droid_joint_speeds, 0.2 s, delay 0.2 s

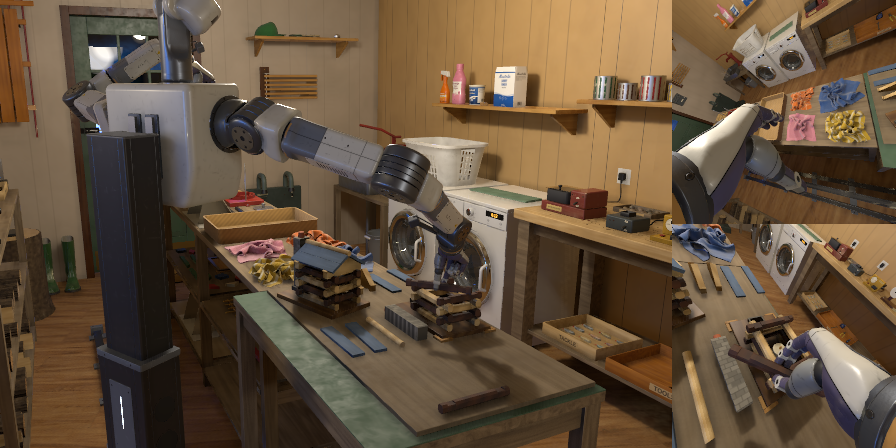R joints 26 76 -56 83 107 -26 -20, 496 -466 156, -4 22 -97, 99 15 0, 13, tips 15 32 124, 24 60 126, 7 60 125, -10 43 56, -22 41 51. L joints 107 76 -69 110 -94 93 -147, 480 380 611, 0 0 -100, -100 0 0, 96, tips 15 12 123, 21 -106 124, 4 -106 125, -13 -107 122, -28 -104 102. Torso joints 928. Base. Camera -917 -1132 685, 79 56 -23, 58 -82 0

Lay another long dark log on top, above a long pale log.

[0.27, -0.28, -0.03, -0.15, -1.30, -0.20, 1.68, 0.99, 0.000, 0.000, 0.000, 0.000, 0.000, 0.000, 0.000, 0.000, 0.000, 0.000, 0.000, 0.000, 0.000, 0.000, 0.000, 0.00, 0.00, 0.00, 0.00, 0.00, 0.00, 0.00, 0.00, 0.000, 0.000, 0.000, 0.000, 0.000, 0.000, 0.000, 0.000, 0.000, 0.000, 0.000, 0.000, 0.000, 0.000, 0.000, 0.000, 0.000, 0.000, 0.00]
